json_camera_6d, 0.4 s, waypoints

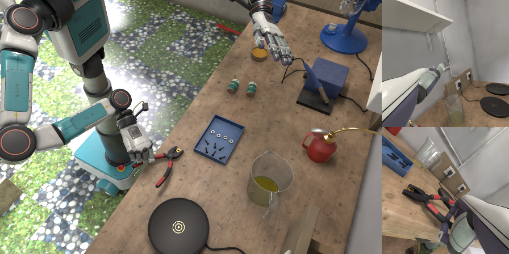R -148 119 1000, 8 85 51, 56 39 -74, 0, tips 19 38 103, 18 61 105, 7 32 69, -8 29 64, -17 31 56. L 173 -180 824, -29 92 28, -44 -39 81, 26, tips 55 -104 74, 26 -140 93, 4 -150 97, -18 -141 93, -40 -121 80. Camera 905, 1 -58 -82
{"right": {"position": [-0.148, 0.119, 1.000], "rotation": [0.827, -0.347, 0.443, 0.556, 0.387, -0.735], "gripper": 0.000, "thumb": [0.019, 0.038, 0.103], "index": [0.018, 0.061, 0.105], "middle": [0.007, 0.032, 0.069], "ring": [-0.008, 0.029, 0.064], "little": [-0.017, 0.031, 0.056]}, "left": {"position": [0.173, -0.180, 0.824], "rotation": [-0.852, -0.112, -0.511, -0.436, -0.387, 0.812], "gripper": 0.026, "thumb": [0.055, -0.104, 0.074], "index": [0.026, -0.140, 0.093], "middle": [0.004, -0.150, 0.097], "ring": [-0.018, -0.141, 0.093], "little": [-0.040, -0.121, 0.080]}}

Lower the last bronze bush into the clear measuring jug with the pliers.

{"right": {"position": [-0.150, 0.117, 1.002], "rotation": [0.821, -0.346, 0.455, 0.561, 0.341, -0.754], "gripper": 0.000, "thumb": [0.020, 0.053, 0.095], "index": [0.023, 0.043, 0.091], "middle": [0.007, 0.033, 0.069], "ring": [-0.008, 0.029, 0.063], "little": [-0.016, 0.031, 0.057]}, "left": {"position": [0.173, -0.180, 0.824], "rotation": [-0.852, -0.111, -0.511, -0.437, -0.386, 0.813], "gripper": 0.026, "thumb": [0.056, -0.103, 0.075], "index": [0.026, -0.140, 0.093], "middle": [0.004, -0.150, 0.096], "ring": [-0.018, -0.141, 0.093], "little": [-0.039, -0.120, 0.081]}}
